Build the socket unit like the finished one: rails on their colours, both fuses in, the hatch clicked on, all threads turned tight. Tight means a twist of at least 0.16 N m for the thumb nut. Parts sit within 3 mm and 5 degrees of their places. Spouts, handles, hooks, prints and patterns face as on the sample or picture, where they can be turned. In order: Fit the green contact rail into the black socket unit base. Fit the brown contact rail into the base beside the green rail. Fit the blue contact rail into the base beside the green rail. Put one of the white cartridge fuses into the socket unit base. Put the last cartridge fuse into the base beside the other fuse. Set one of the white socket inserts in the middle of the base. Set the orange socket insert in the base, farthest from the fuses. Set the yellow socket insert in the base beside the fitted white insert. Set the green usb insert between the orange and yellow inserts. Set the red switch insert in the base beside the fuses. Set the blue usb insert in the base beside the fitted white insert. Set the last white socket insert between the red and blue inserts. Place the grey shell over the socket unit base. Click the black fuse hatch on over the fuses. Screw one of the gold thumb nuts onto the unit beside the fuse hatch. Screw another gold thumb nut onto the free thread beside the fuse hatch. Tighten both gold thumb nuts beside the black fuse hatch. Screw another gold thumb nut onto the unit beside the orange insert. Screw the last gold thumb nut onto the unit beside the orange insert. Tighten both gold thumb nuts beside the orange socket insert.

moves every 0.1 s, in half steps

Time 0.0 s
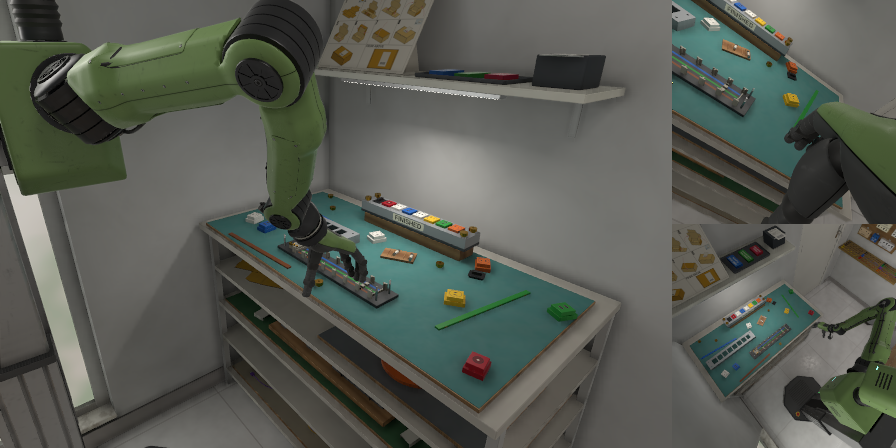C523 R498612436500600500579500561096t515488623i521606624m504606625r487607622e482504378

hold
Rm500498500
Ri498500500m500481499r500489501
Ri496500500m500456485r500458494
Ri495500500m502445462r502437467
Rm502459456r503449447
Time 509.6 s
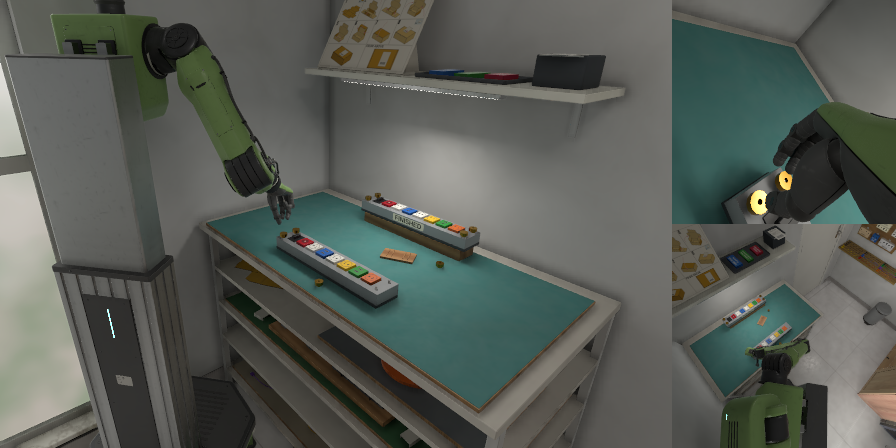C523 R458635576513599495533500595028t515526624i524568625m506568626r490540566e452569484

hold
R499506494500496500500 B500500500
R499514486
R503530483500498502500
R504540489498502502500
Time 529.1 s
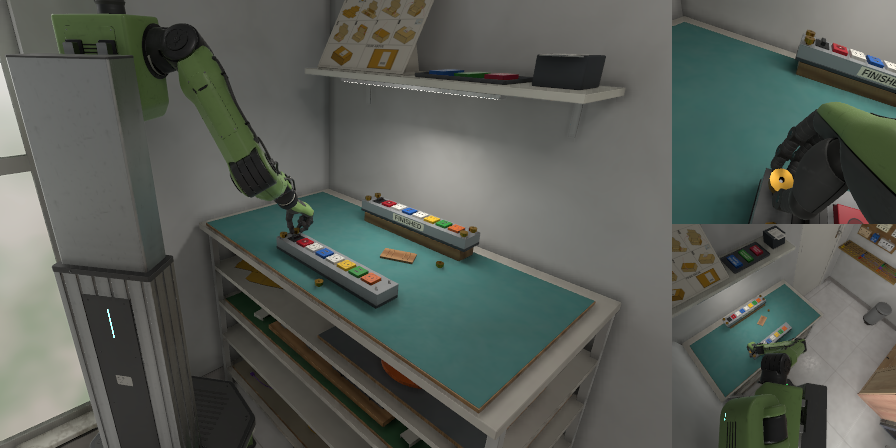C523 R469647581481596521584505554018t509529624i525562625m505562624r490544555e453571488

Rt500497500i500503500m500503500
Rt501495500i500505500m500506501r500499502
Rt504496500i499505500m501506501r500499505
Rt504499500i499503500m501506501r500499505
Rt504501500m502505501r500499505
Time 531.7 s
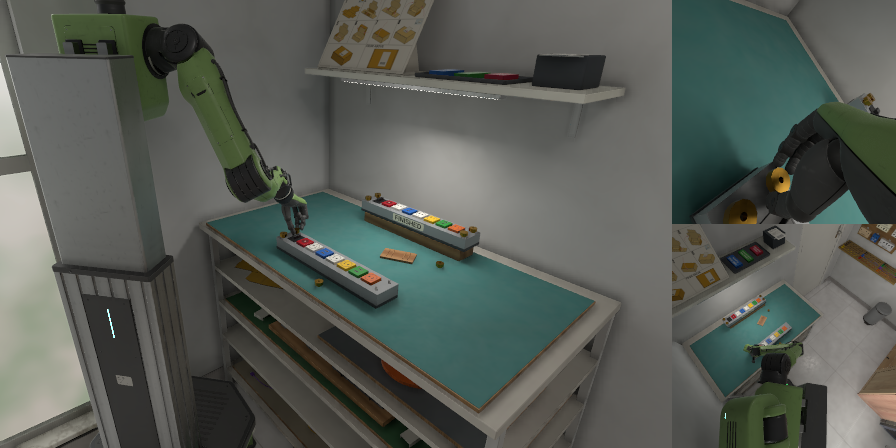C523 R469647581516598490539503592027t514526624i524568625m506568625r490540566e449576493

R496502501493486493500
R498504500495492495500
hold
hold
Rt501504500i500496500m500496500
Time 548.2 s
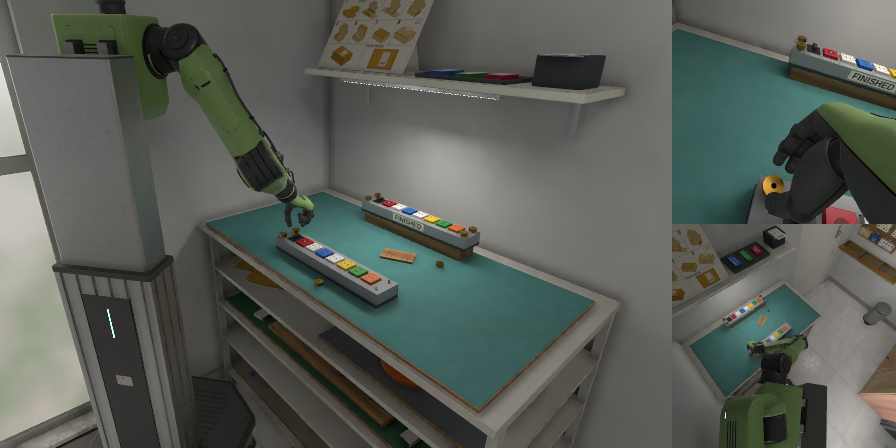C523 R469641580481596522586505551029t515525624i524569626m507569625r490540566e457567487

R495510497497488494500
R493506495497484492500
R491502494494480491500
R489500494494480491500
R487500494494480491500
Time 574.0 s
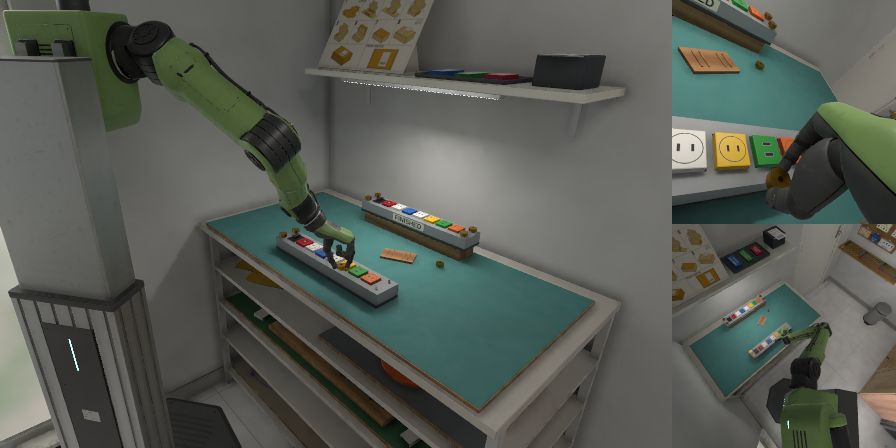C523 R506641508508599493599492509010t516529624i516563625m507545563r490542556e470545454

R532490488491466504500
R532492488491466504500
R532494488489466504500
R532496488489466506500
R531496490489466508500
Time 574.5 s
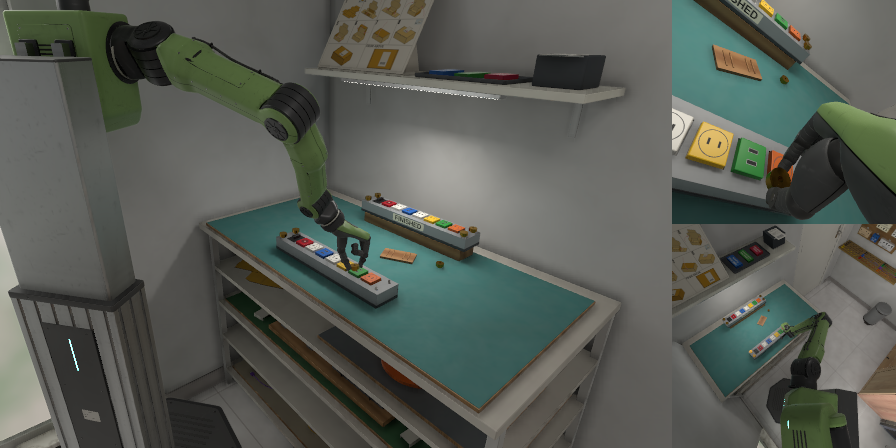C523 R515639505508599486591499541010t516529624i516563625m507545563r490542556e479531459

R529496491492466510500
R527498491492468512500
R527500491499470514500
R528500489503474518500
R540500483511480514500
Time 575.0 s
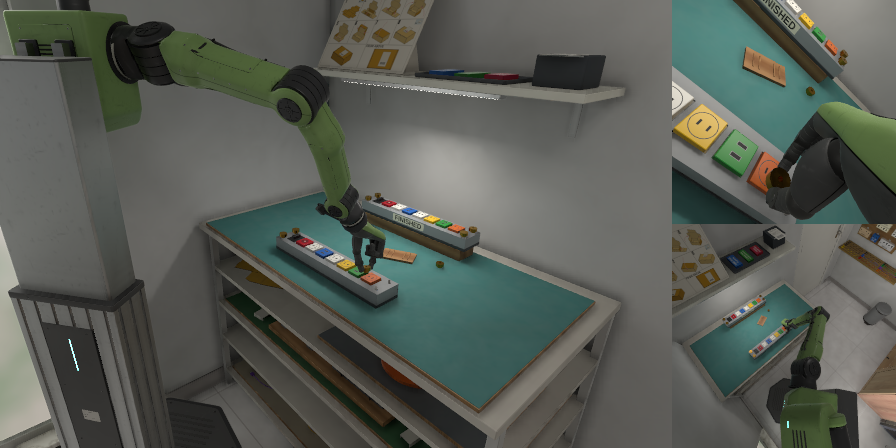C523 R523639502500599484574511566010t516529624i516563625m507545563r490542556e483525465

R549500477518490507500
R541506478518502501500
R522512486514508497500
R509510494508508497500
R502504502
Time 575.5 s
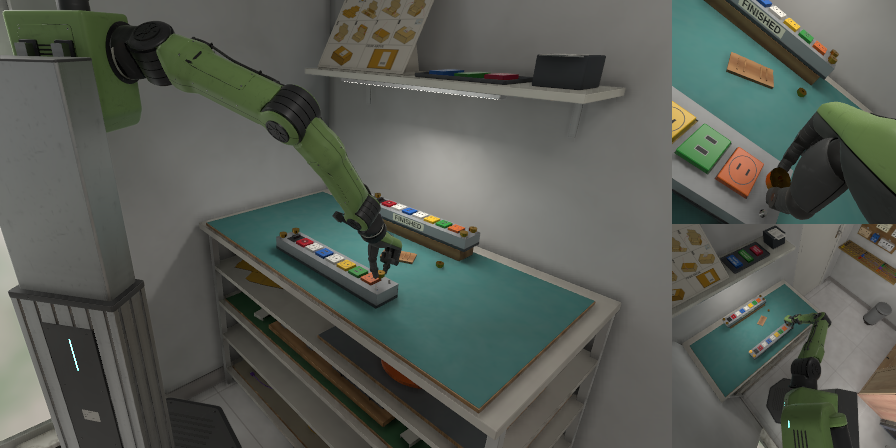C523 R531641498498600497574504567010t516529624i516563625m507545563r490542556e478534460

hold
hold
hold
hold
B496500502
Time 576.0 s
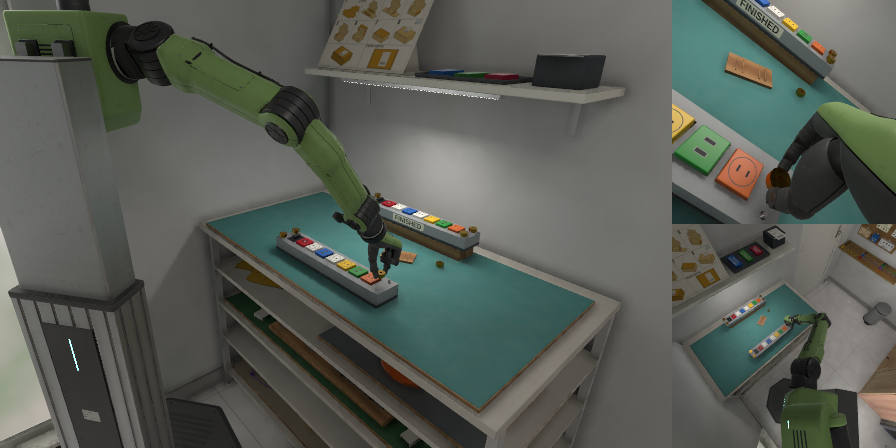C523 R532641498498600497574504567010t516529624i516563625m507545563r490542556e478534460

B484500507
B471500513
B466500514
B473500511
hold
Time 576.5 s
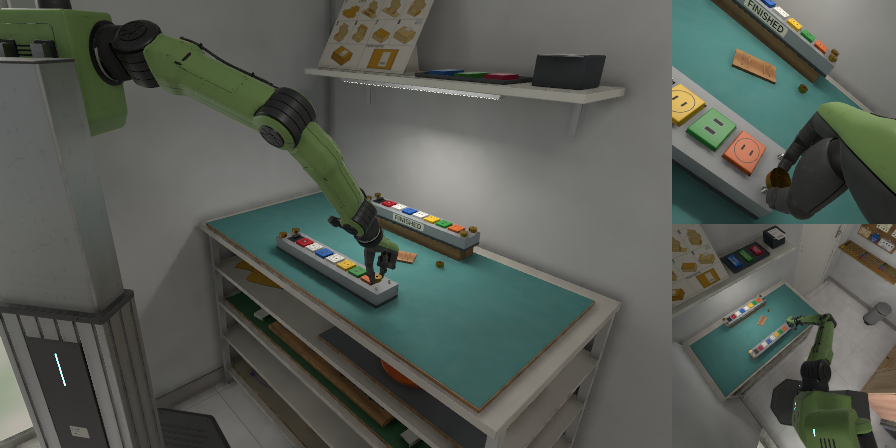C523 R528641491498600497571503570010t516529624i516563625m507545563r490542556e476534452

R502502510
hold
hold
hold
hold
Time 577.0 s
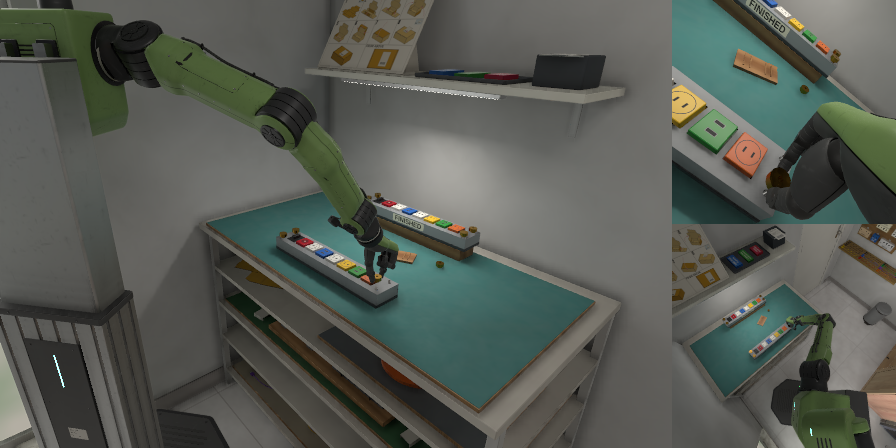C523 R528641493498600496571504570010t516529624i516563625m507545563r490542556e476534452

Rt500513496m500501499r500501499
hold
hold
hold
R500498498500502500500
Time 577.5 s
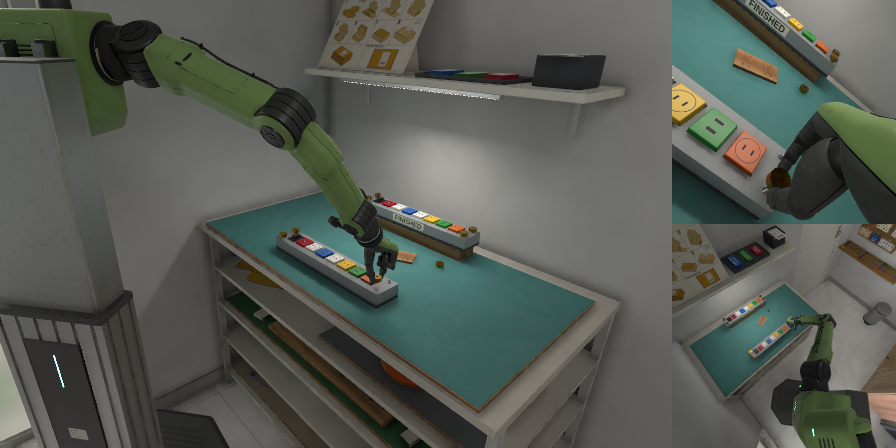C523 R528641492498600497571504570010t515529624i516563625m507546562r490543555e476534452

R499500496502510502500
R498502500502518502500
R498504502502520502500
R500502500504518501500
R500506498504506499500
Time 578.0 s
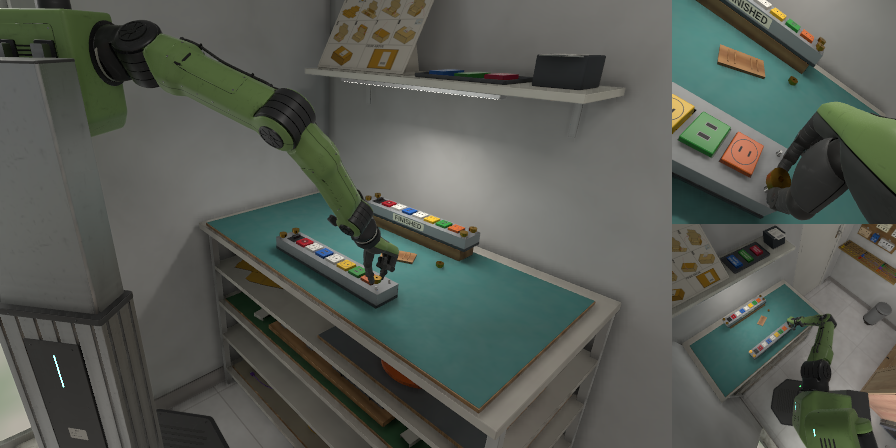C523 R528642492497600499580503559010t515529624i516563625m507546562r490543555e476534451

R498510498502496498500
R498510498502494498500
R498510500502496498500
R498512500502500498500
R500512500502502498500
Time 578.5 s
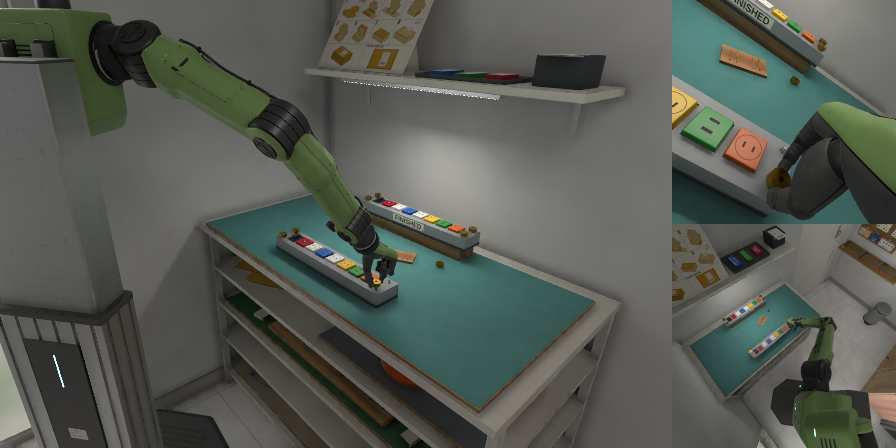C523 R528645492499600501579500561010t515529624i516563625m507546562r490543555e473539450

R500510500502502498500
R498510500
hold
R500502500500500500500
hold
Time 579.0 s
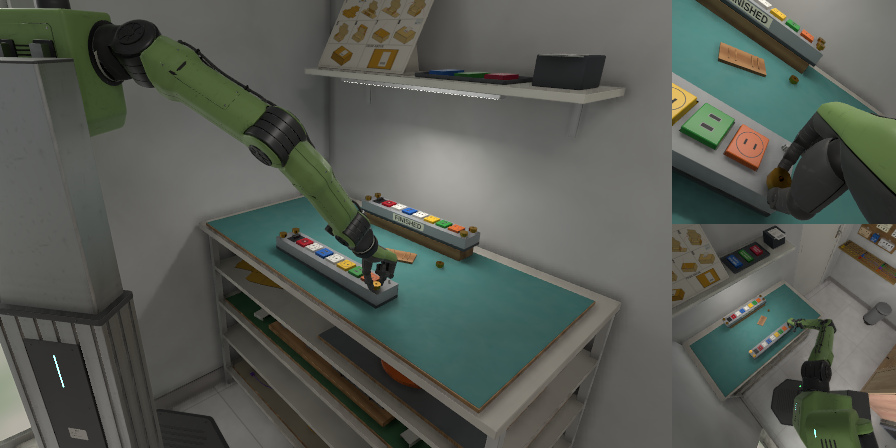C523 R528646492500600502579499561010t515530624i516563625m507546562r490543555e472542449

hold
R500502502500500500500t501509498i501491498
R504500501497498496500t500503499i500497499
R514500501490494488500t500499500i500501500
R521502504482490481500t500499500i500503500
R505502517490492488500
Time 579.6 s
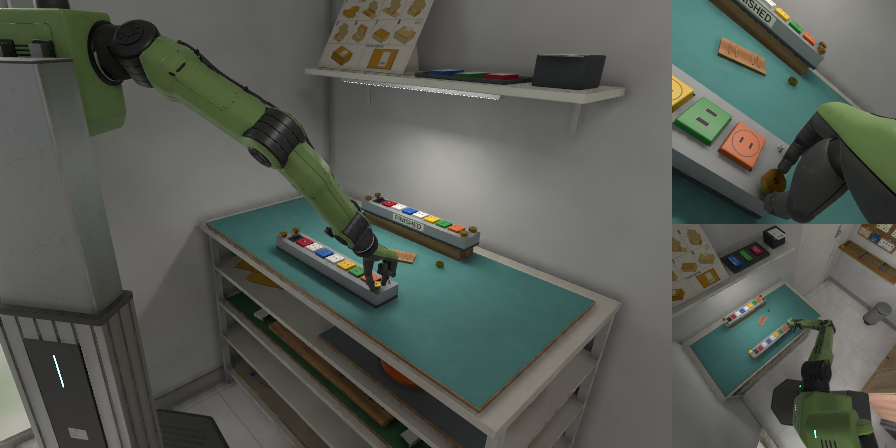C523 R530646492508600495577497564017t516523625i516563625m507546562r490543555e472543450

R483500530502496502500
R472498515511498514500t501507499
R475498486510500519500t502508499
R497500464t501506499
R522500463500500500500t500501500i500501500m500499505r500498504
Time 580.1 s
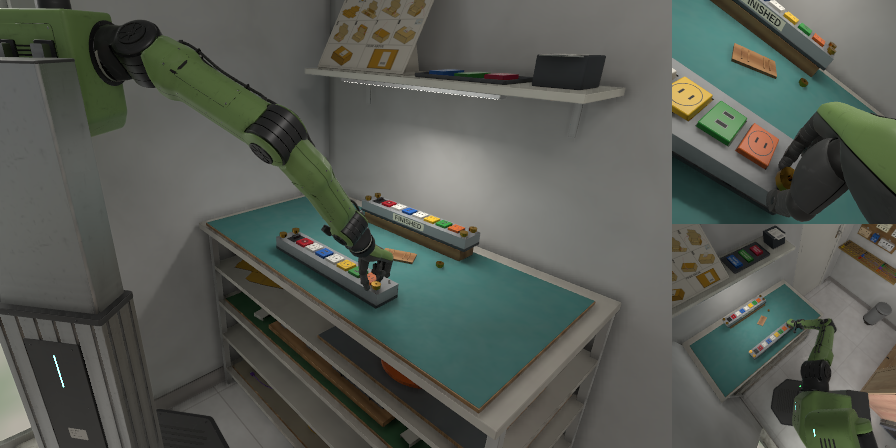C523 R526646492500600500576500565014t515528624i516568626m507546562r490543555e472541449

R530500484492500487500t500499500
R523500516486500478500i500497499m500499504r500499504
R501500538494500487500m500500502r500499504
R477498539504500501500t500499500m500500502r500499504
R467498518511500514500t504503500m500500502
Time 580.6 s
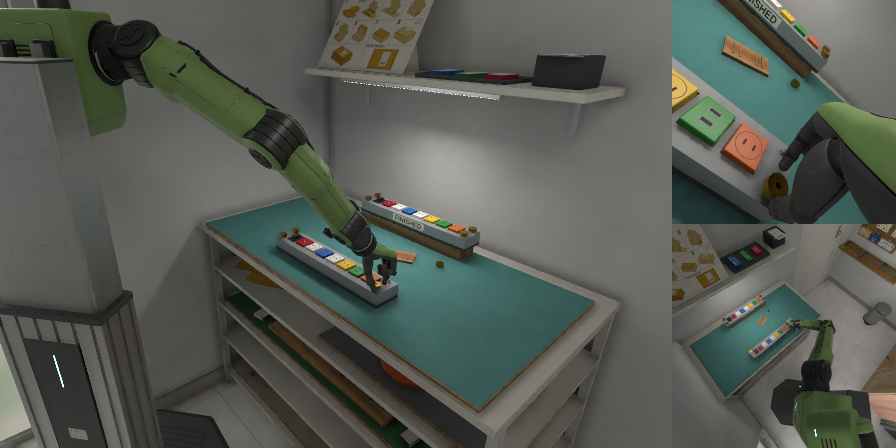C523 R529647494508600495576497565020t511521624i516567625m507544568r490541562e472543450

R474498489510500519500t506507500i500500501m500500502
R499500464504500513500m500500502
R523500461500500502500t500501500m500500502r500500502
R532502484491500485500t499499500i499498499m500500502
R523502516486500478500m500500502
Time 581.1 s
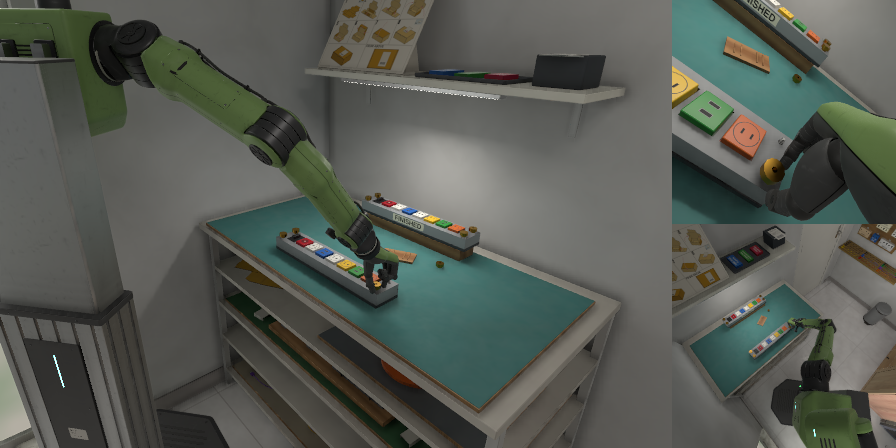C523 R530647489504600497576499565014t516527624i515568626m507544571r490540565e472542449

R499498539494502487500
R477498539504500501500m500500502
R469498518511498514500
R475498486512500520500t505507499
R497500464
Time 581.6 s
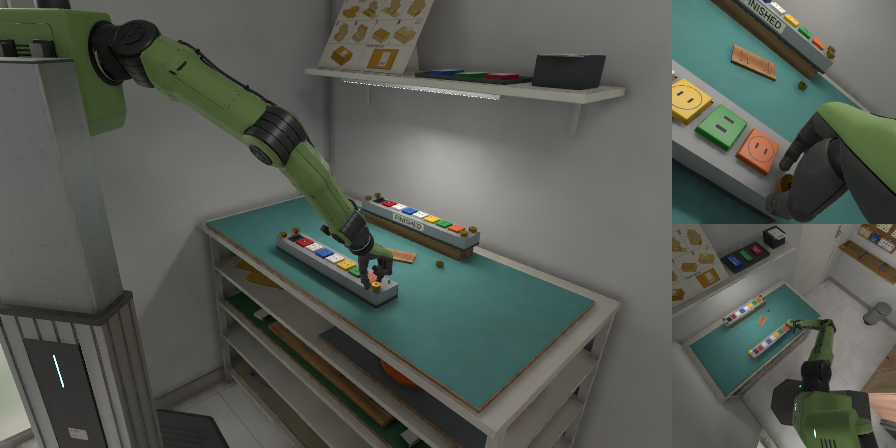C523 R526646494501600499576499565015t515526624i515567625m507544573r490540565e472541449

R521500462498500500500t500501500r500500501
R532500484489500486500
R525502516486500478500
R499500539494500487500m499500501
R477500539505500503500
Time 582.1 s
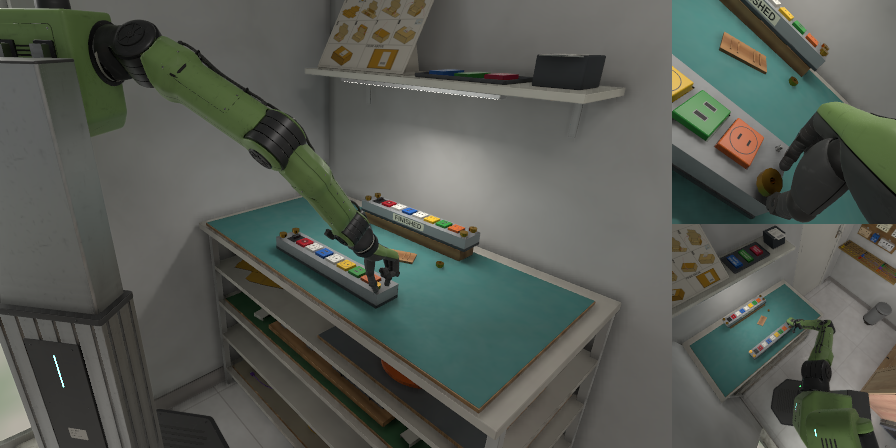C523 R531647491510599494576497565016t514525625i515567625m507544573r490540566e472543450

R469498518511500514500t504503500
R473498487510500519500t506507499
R497500464
R521500462500500502500t500501500
R532500484492502487500t499499500i500498500
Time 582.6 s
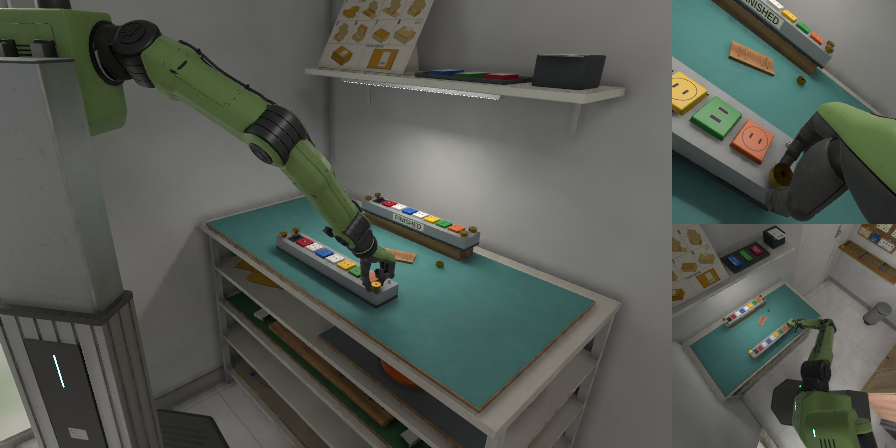C523 R528646490501600499576500565015t516527624i515570626m506544574r490540566e472541449

R525500516486500478500i500497500
R501500538494500487500
R477500539504500501500
R466498516511500514500
R473498487510500521500t505507500
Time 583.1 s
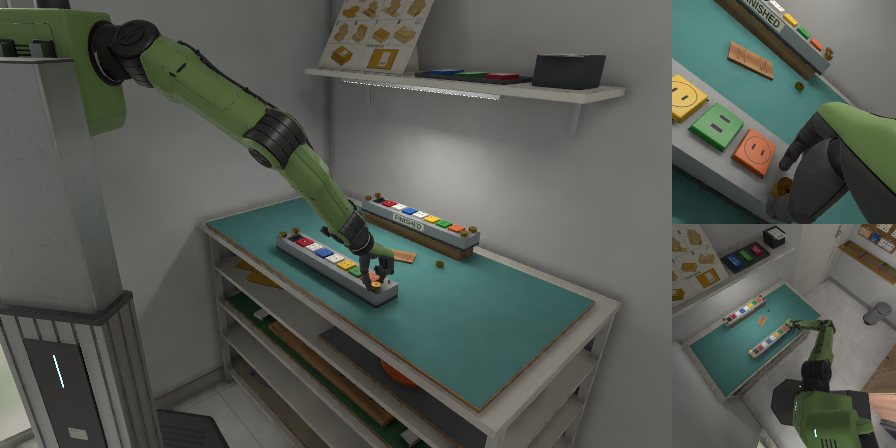C523 R527646495505600497576498565017t514523624i515567626m506544574r490540566e472542449

R500500465
R523500461500500500500t500501500
R532502484491500485500
R523502516486500478500i500497499
R499498539494500487500
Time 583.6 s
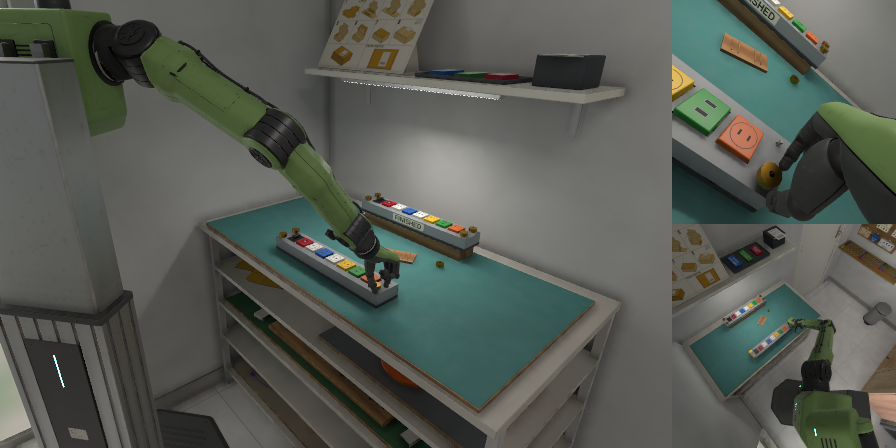C523 R531647491509599494576497565014t515527624i515567626m506544574r490540566e472543450

R477498539504500501500
R469498518511500514500t504503500
R475498486512500520500t506507499
R497500464t503504499
R521500462498500500500t500501500
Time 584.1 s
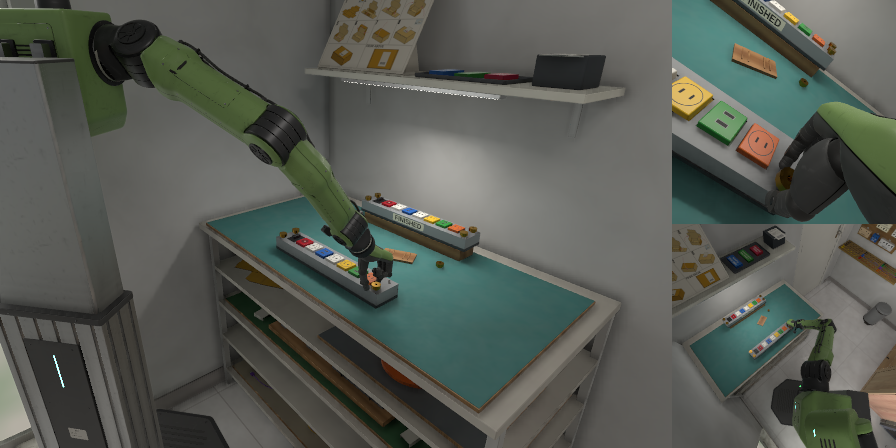C523 R526647492500600500576500565014t516527624i515569625m506544574r490540566e472541449

R532500484489500486500
R523502516486500478500
R499500539494502487500
R477498539504500501500
R469498518511498514500
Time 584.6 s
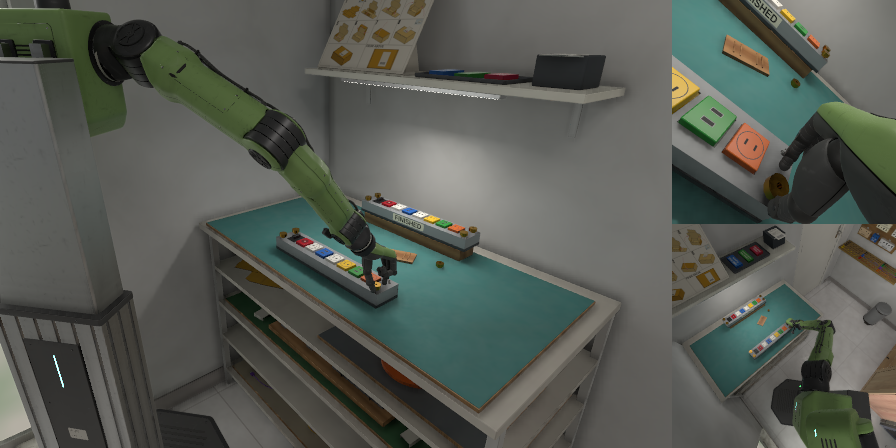C523 R529647494509599495576497565020t511521625i515567625m506544574r490540566e472543450

R475498486512500520500t505506499
R499500464
R521500462500500500500t500501500
R530500484489500486500
R524500518486500478500t499499500
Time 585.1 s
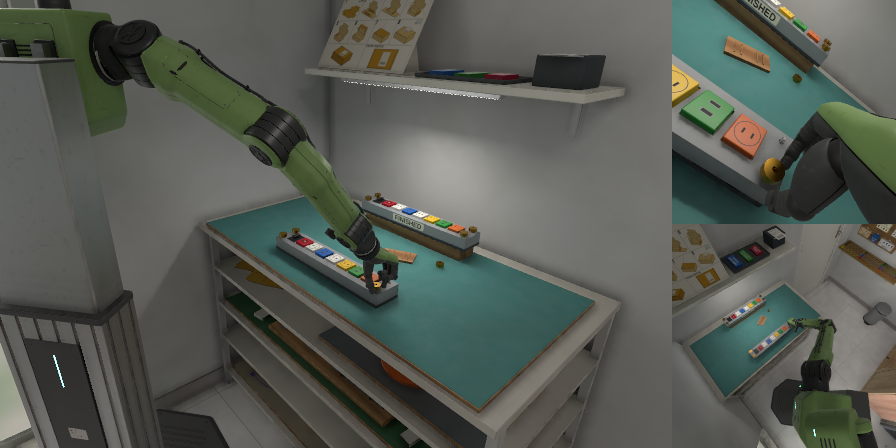C523 R530647489504600497576499565014t515527624i515568625m506544574r490540566e472542449

R501500538494500487500
R477500539504500501500
R468498516511500514500t504503500
R475498486511500518500t505507500
R497500464506500513500
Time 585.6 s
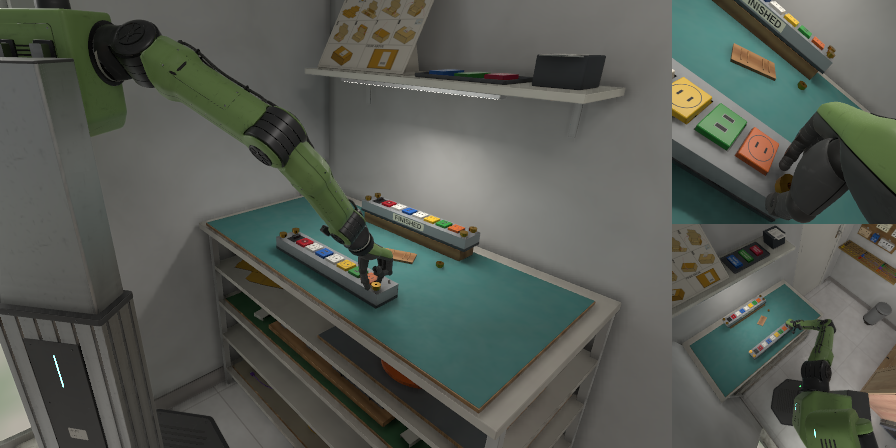C523 R526647494504600498576498565016t515525624i515567625m506544574r490540566e472542449

R521500462500500500500t500501500
R532500484489500486500
R524500518486502478500
R499500539494502487500
R477500539505500503500
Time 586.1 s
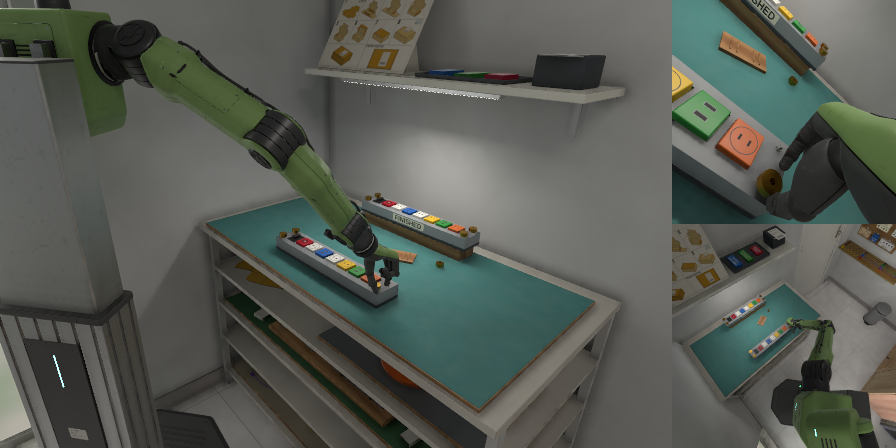C523 R531647492510599493576497565018t511523625i515567625m506544574r490540566e471544450

R468498516511498514500
R475498486510498519500t505507499
R498500466506500513500
R519500462500500502500t501501500
R523502480494502491500t500499500
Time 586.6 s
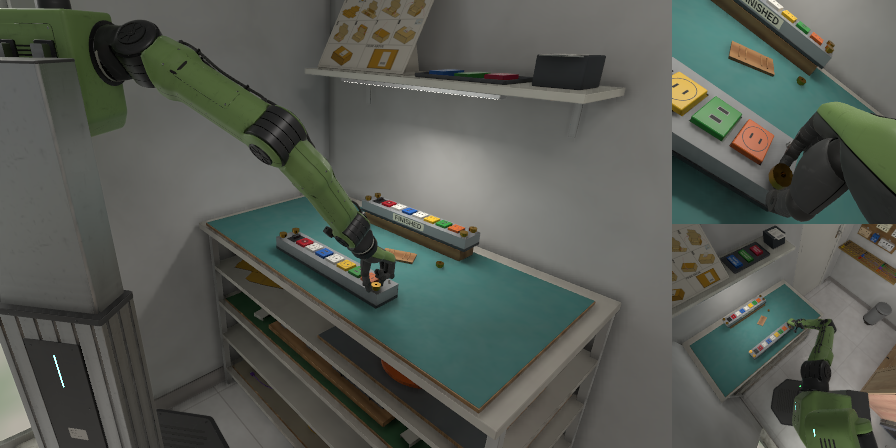C523 R528647490501600499575500566015t516527624i515570626m506544574r490540566e472542449

R513502504492502487500
R504500513
hold
hold
hold
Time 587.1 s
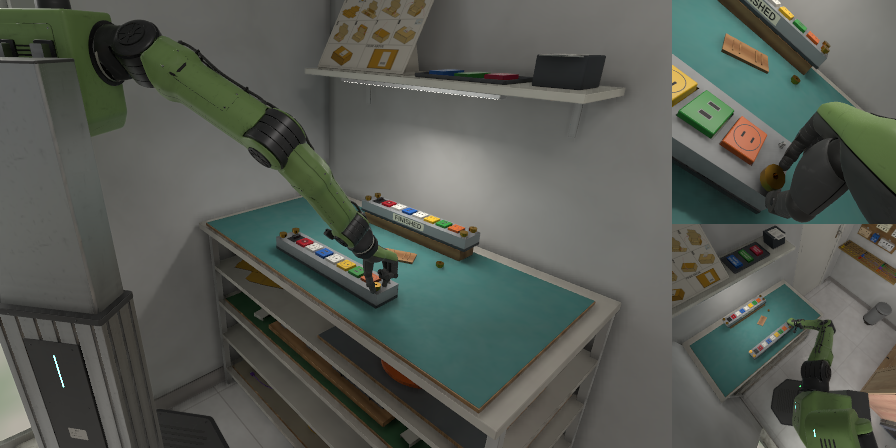C523 R530647491506600496576498565015t515526624i515567625m506544574r490540566e471543449

R507500503495500493500
R510500510492498489500
R494500525499498496500
R476500533507500505500
R468498514511500514500t503504500
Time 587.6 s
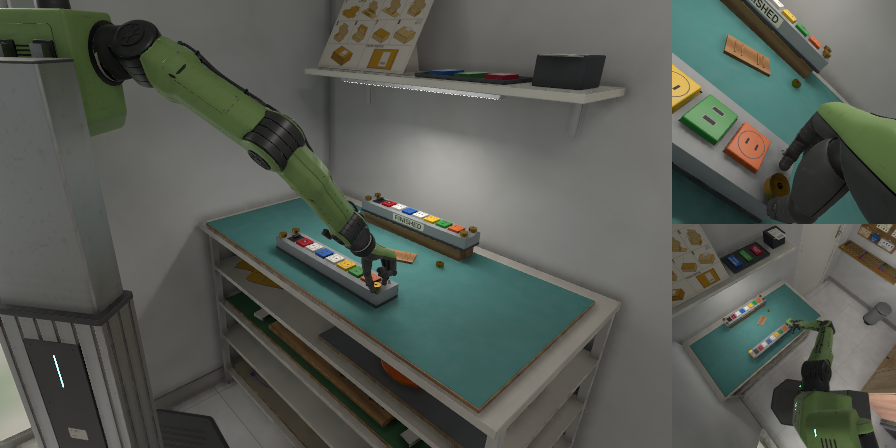C523 R529647494509599495576497565020t512521625i515567625m506544574r490540566e471544450

R475498486510500519500t504507500
R498500466t501504500
R521500462500500500500t500501500
R531500482492500487500i500498500
R523500516486500478500
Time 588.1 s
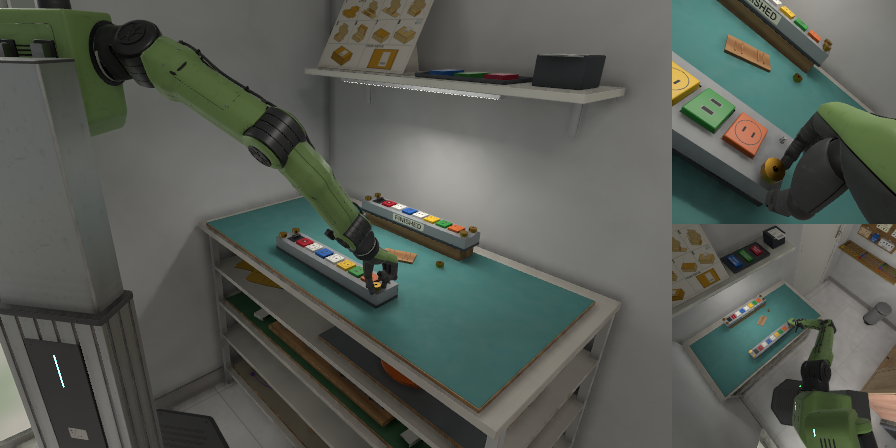C523 R529647489503600497575499566014t515527624i515569625m506544574r490540566e471543449

R499500539494502487500t500499500
R477500539504500501500
R468498516511498514500
R475498486512500520500t505506499
R499500464t502503500
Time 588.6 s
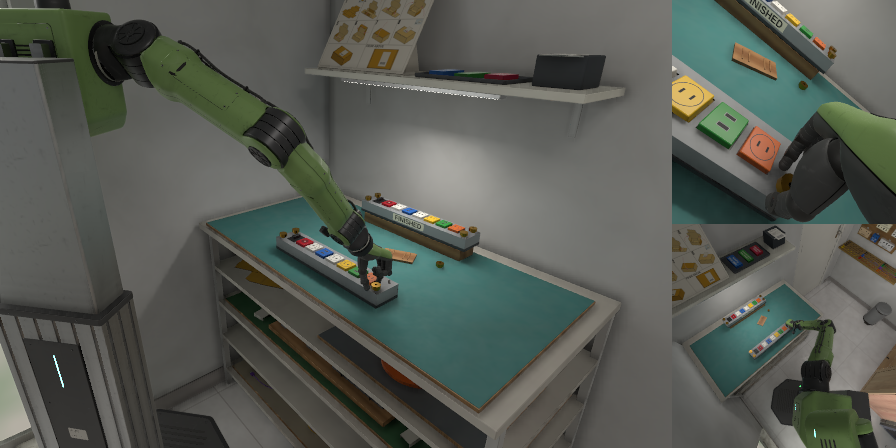C523 R526647493502600499576499566015t515526624i515567626m506544574r490540566e472542449

R521500462498500500500t500501500
R530500484489500486500
R523502516486500478500
R501500538494500487500
R477498539504500501500
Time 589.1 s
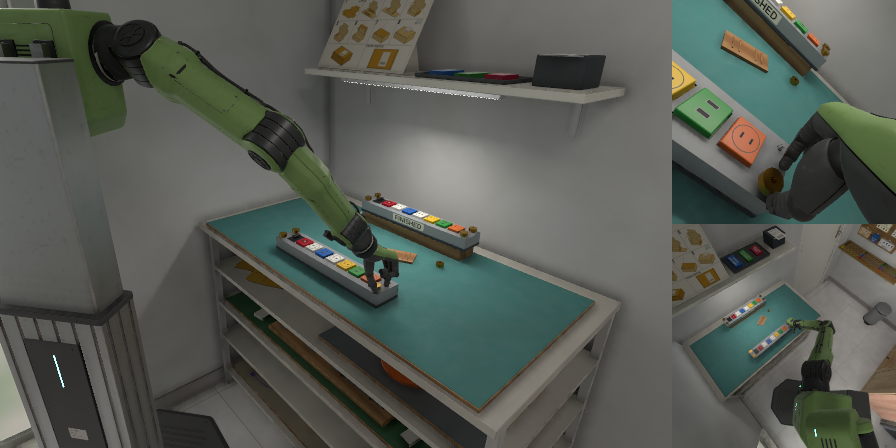C523 R531647492511599493575497566017t512523625i515567626m506544574r490540566e471544450

R468498516511500514500
R475498486512500520500t505506499
R497500464
R521500462498500500500t500501500
R532500484489502486500
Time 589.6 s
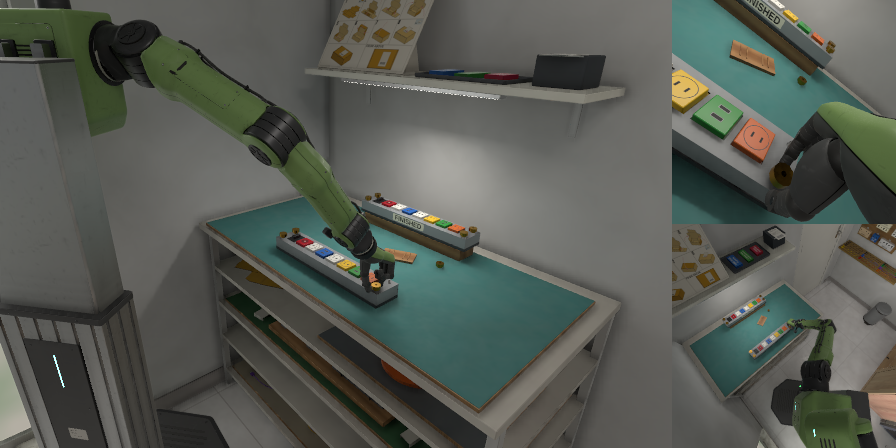C523 R528647490502600498575500566015t516527624i515570626m506544574r490540566e472542449

R523502516486500478500
R499500539494500487500
R477498539505500503500
R468498516511500514500
R475498486512500520500t505506499
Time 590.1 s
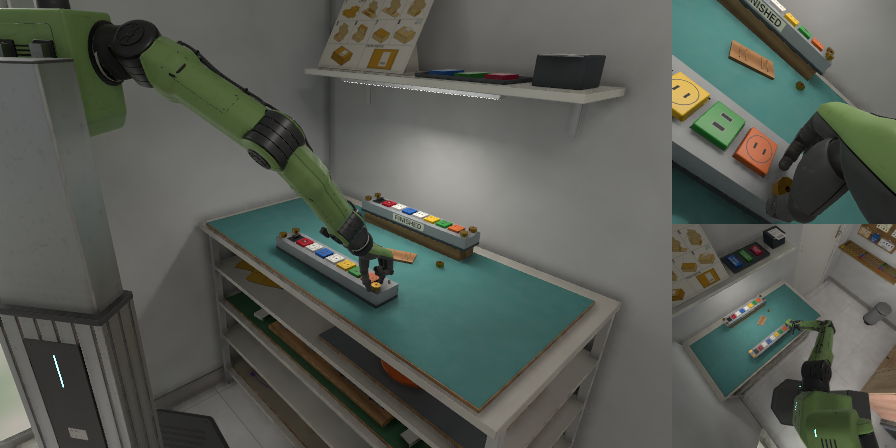C523 R527647495506600496576498565017t514524625i515567626m506544574r490540566e471543449

R499500464506500513500
R521500462498500500500t500501500
R530502484489500486500t499499500
R523502516486500478500
R501498538494500487500
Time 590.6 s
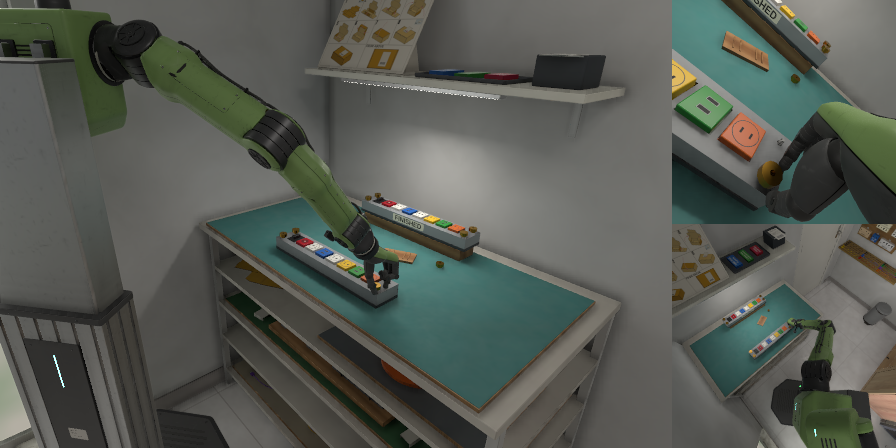C523 R531647491510599493575497566015t515526624i515568626m506544574r490540566e471544450

R477498539504500501500
R468498516511500514500t503503500
R475498484512500520500t505507500
R499500464t502504500
R521500462498500500500t500501500
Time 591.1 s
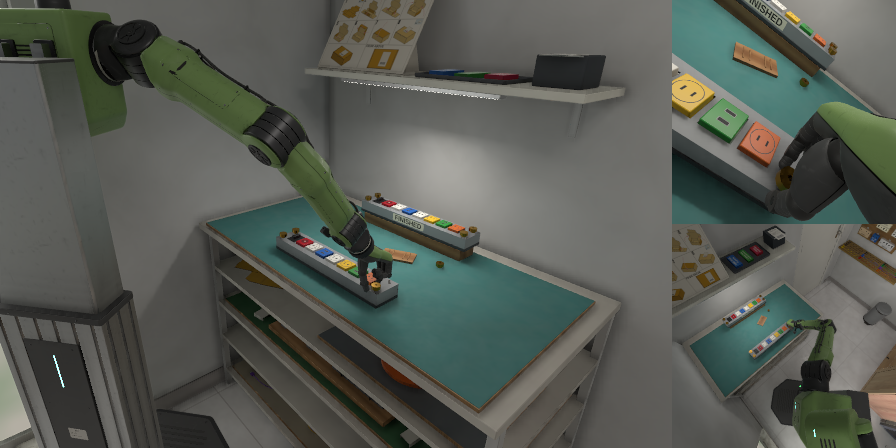C523 R526647492501600499575500566015t516527625i516569626m506544574r490540566e472542449

R530500484489502486500
R524500518486500478500
R501500538494500487500
R477500539505500503500
R466498516511500514500
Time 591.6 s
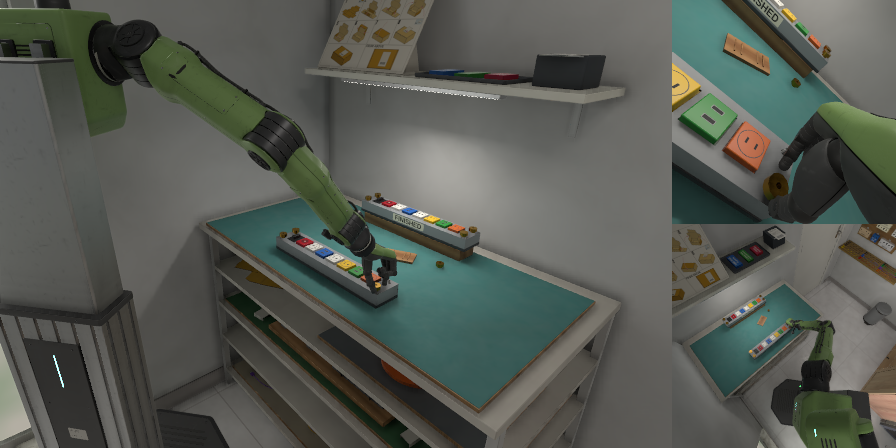C523 R529647494510599494576497565020t510521625i515567626m506544574r490540566e471544450

R473498487512500520500t507507499
R499500464t502503500
R523500461500500500500t501500500
R530500484489500486500t499499500
R523500516486500478500
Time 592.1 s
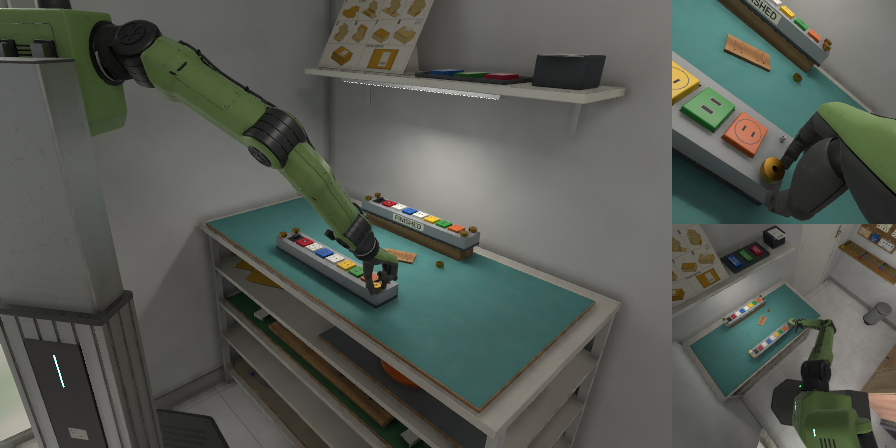C523 R530647489505600496575499566015t516526624i515568626m506544574r490540566e471543449

R499500539494500487500
R477500539504500501500
R468498516511500514500t503504500
R473498487512500520500t505507500
R497500464
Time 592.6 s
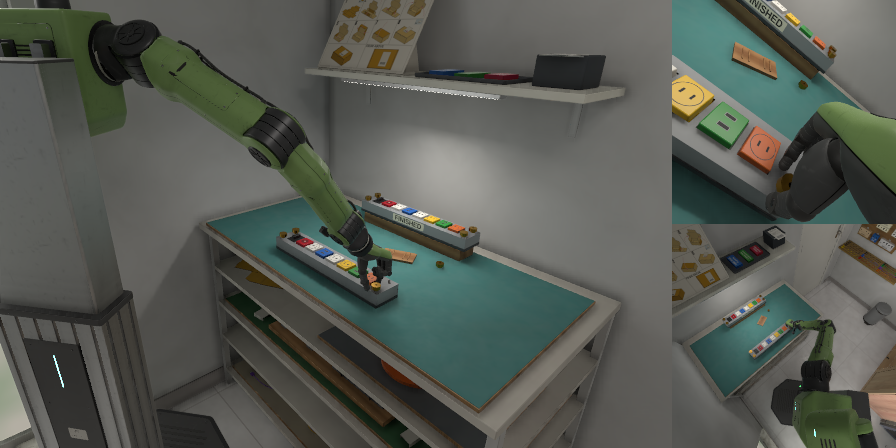C523 R525647493502600498576499565015t515526625i515567626m506544574r490540566e472542449

R523500461500500500500t500501500
R530500484491500485500t499499500
R524500518486500478500
R501498538494500487500
R477498539504500501500
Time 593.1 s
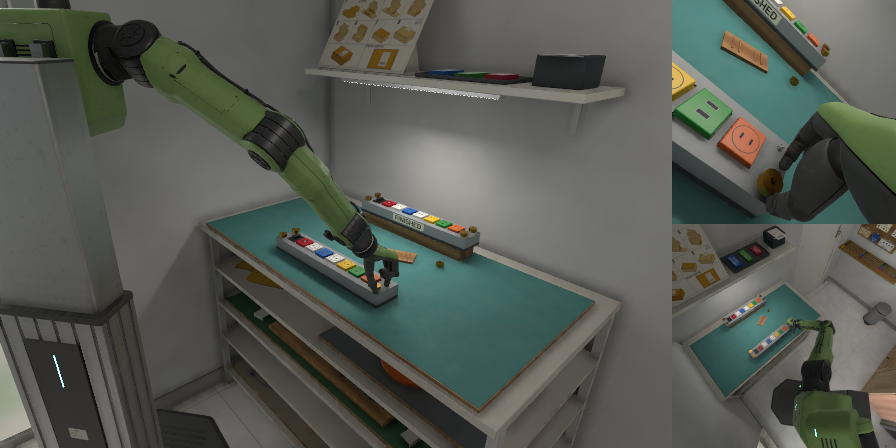C523 R530647492511599493575497566018t512522625i515567626m506544574r490540566e471544450

R468498514511500514500t503504499
R473498487512500520500t505508499
R497500464t502503500
R521500462498500500500
R530500484489502486500t500499500
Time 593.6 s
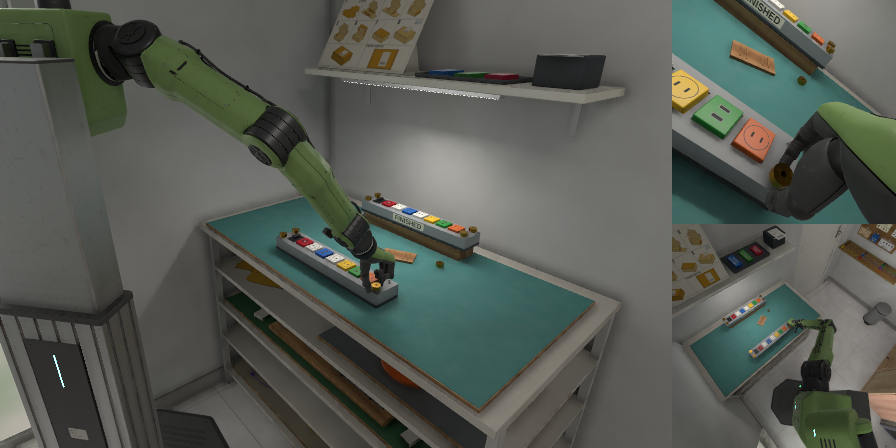C523 R528647490502600498575500566015t515527625i515570626m506544574r490540566e472542449

R523502516486500478500
R501500538494500487500
R479498538504500501500
R468498516511500514500t502504500
R473498487512500520500t504507500
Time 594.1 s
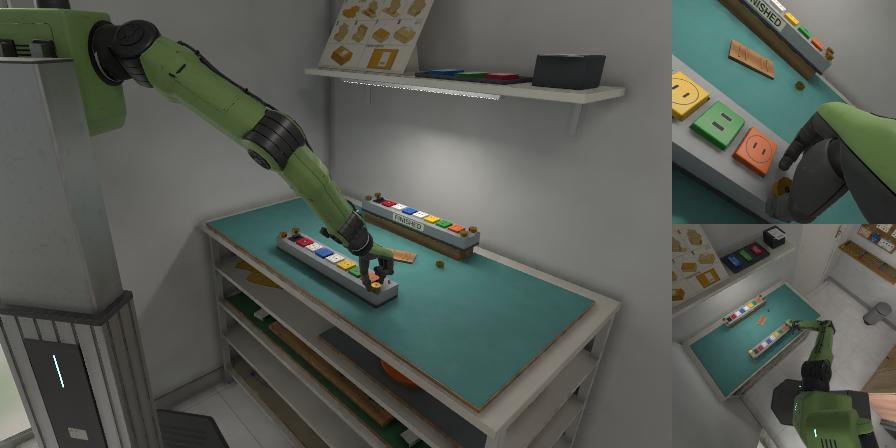C523 R527647495506600496576498565017t514524625i515567626m506544574r490540566e471543449

R497500464t501503500
R521500462500500502500
R523500480495500493500
R513500504494500489500t500499500
R504498513
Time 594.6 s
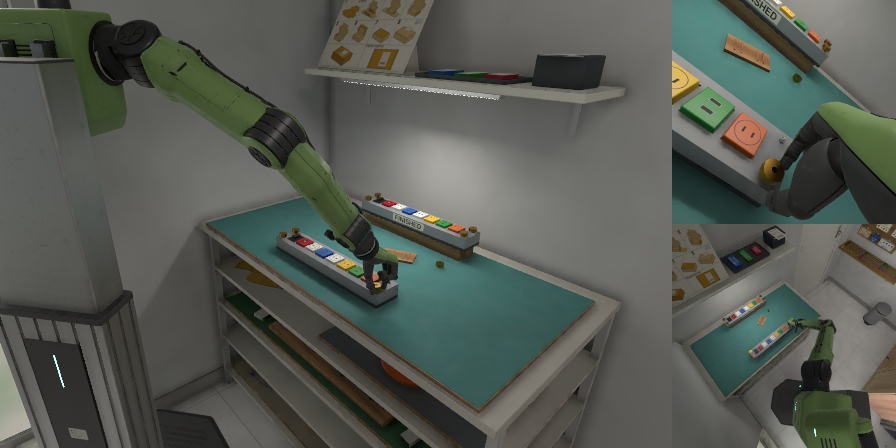C523 R529647490505600496576498566014t515527625i515568626m506544574r490540566e471543449

hold
hold
hold
R502482500496500503500t500497500i500504500
R502462502493500505500t500494500i500506500
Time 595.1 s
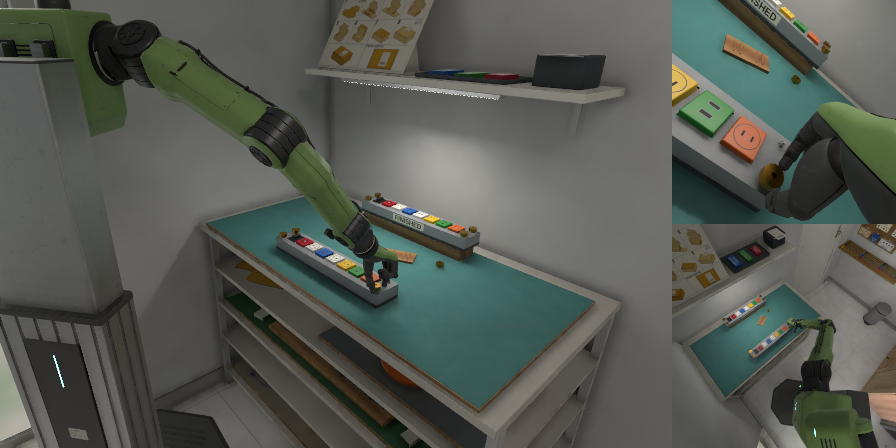C523 R530646490506600495576499565016t515525625i515568626m506544574r490540566e473541449

R500456510489496504500
R500458522486490501500
R503462548486484492500
R503466573490484481500
R504464587495490474500
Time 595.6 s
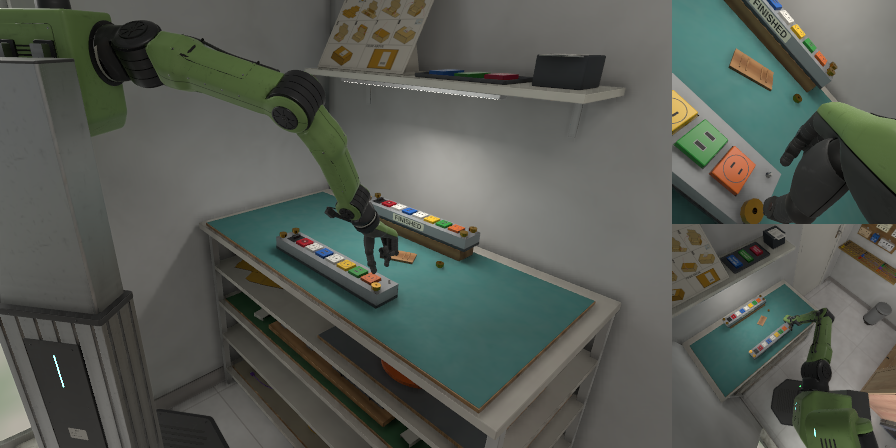C523 R531635500512598485569503572024t515520625i516573626m506544574r490540566e481527458

R502460591499498472500
R500456589503504473500
R500452587507508474500
R499448584508510476500
R497442582506510479500
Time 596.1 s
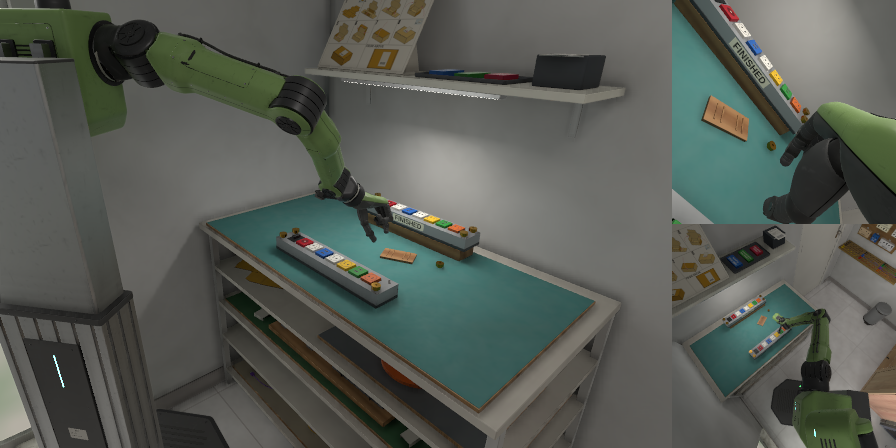C523 R532622524535593487570483569024t515520625i516573626m506544574r490540566e481530462

R496436578504510479500
R493430574503510481500
R490424569501508484500
R487420561499506484500
R483418552495504485500
